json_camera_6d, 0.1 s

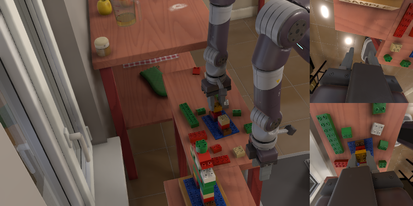R 228 8 1358, 12 75 66, 94 -29 16, 30. L 321 202 1111, 12 75 66, -18 -63 75, 45. Base. Camera 1759, -12 -75 -65
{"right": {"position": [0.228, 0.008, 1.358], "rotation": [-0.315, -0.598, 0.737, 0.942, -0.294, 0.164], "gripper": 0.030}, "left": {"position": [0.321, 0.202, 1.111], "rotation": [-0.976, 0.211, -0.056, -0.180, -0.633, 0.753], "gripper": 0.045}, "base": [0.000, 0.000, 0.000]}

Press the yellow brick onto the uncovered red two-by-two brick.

{"right": {"position": [0.228, 0.011, 1.360], "rotation": [-0.316, -0.598, 0.737, 0.941, -0.294, 0.164], "gripper": 0.000}, "left": {"position": [0.321, 0.202, 1.111], "rotation": [-0.976, 0.211, -0.056, -0.180, -0.633, 0.753], "gripper": 0.045}, "base": [0.000, 0.000, 0.000]}
